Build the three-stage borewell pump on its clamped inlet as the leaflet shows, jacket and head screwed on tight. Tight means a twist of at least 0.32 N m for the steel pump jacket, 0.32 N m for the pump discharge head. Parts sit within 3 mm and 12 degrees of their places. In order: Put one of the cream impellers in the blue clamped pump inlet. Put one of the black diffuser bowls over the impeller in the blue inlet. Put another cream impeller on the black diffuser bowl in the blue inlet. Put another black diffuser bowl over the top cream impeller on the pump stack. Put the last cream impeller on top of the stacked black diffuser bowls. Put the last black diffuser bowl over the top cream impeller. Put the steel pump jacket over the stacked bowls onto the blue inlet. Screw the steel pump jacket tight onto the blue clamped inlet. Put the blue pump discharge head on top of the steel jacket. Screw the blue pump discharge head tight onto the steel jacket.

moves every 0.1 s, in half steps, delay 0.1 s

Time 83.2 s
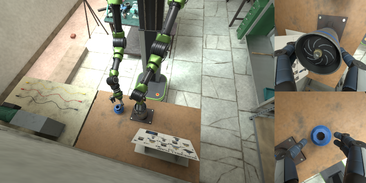C561 R429759357475592470424500565071t500456645i512544646m488544647e444687469 L482745340490596474530528591095t500557645i512446646m488445646e522660412

L510500497496642501500
L509498496497642500500
L506498495496642501500
L505498494497640502500
L504498495497642502500
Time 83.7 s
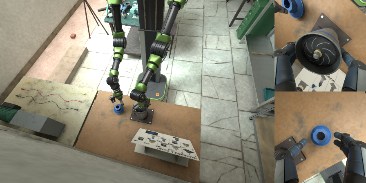C561 R429759357475592470424500565071t500456645i512544646m488544647e444687468 L482745340472596499595528510095t500557645i512446646m488445646e522660412

L502498493498642504500
L501498494498642504500
L499498496500640503500
L498498497500638503500
L498500497501628504500
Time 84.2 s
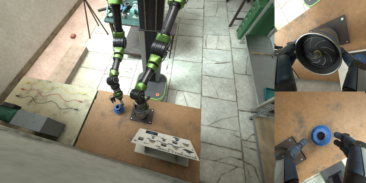C561 R429759357475592469424500565071t500456645i512544646m488544647e444687468 L483745340482596522564528429095t500557645i512446646m488445646e522661412

L499498498502614503500
L497498500502592503500
L500498500502570503500
L501500502504546505500
L508500501
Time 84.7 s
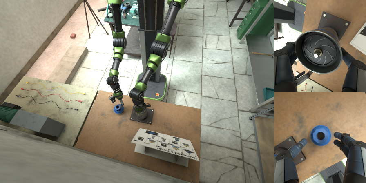C561 R429759357475592469424500565071t500456645i512544646m488544647e444687468 L481745339504596527494527404094t500556645i512444646m488446647e522662413

hold
hold
L508500501507510502500
hold
hold
hold
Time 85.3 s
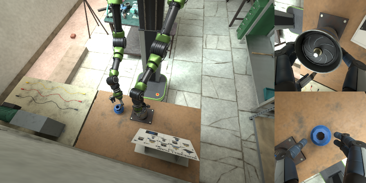C561 R429759357475592469424500565071t500456645i512544646m488544647e444687468 L481745339505596527490527404094t500556645i512444646m488446647e522662413

R500518497 L508500501507512502500t500480501i500517501m500514501
R499538496 Lt500498500i500502500m500501500
R497554492 L508498501t500501500i500499500m500499500
R496556491 L507492502507506502500t500503500i500498500m500499500
R495552494 L507468502t500503501i500497501m500498501
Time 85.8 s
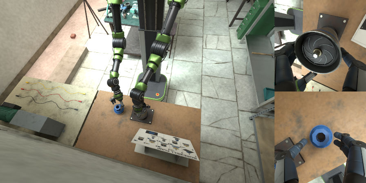C561 R429766356475592470424500565071t500456645i512544646m488544647e443686466 L482745339505596527487528405099t500558645i512442646m488442646e522662413

R496540495501502502500t500505500i500496500m500496500 L507438502t500507501i500494501m500495501
R499526498500500500500t500512500i500488500m500488500 L516408505501500502500t500508500i500493500m500492500
Rt500512500i500488500m500488500 L533398508501496502500m500493500
R501502504498498501500t500512500i500488500m500488500 L563418511501482502500t500502500i500498500m500497500
Rt500508500i500499500m500499500 L593450512502468499500
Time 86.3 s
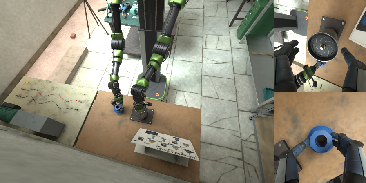C561 R428773355474592470424500565052t500466645i512535647m488535647e442683460 L485730339504596528487528405116t500567645i512434646m488433647e526666417

Rt500508498i500494499m500494499 L617486514502458499500m500501500
Rt500520493i500484496m500484496 L630504512502456499500
Rt500531488i500474493m500474493 L635512513502456499500
Rt500530488i500474493m500474493 L637514514502456499500
Rt500531488i500472492m500472492 L636514517502456499500
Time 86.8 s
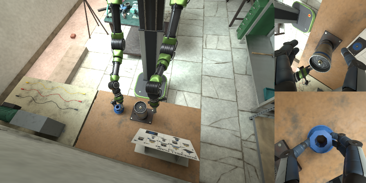C561 R428773355474592470424499564047t500470644i512534646m488534646e442683460 L510728341495596528515529406116t500567646i512434647m488434647e538676423

L635514515500456500500
L635514515500456500500
L635516515500458500500
L632514515502458499500
L627514514502460499500
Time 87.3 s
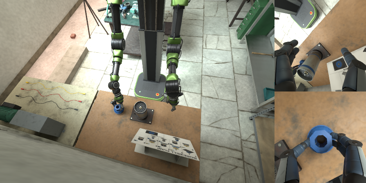C561 R428773355474592470424499564047t500470644i512534646m488534646e442683460 L541732345485596525547529417116t500567646i512434647m488434647e552682431

L608512513500464497500
L585508512499472498500
L550504508
hold
hold
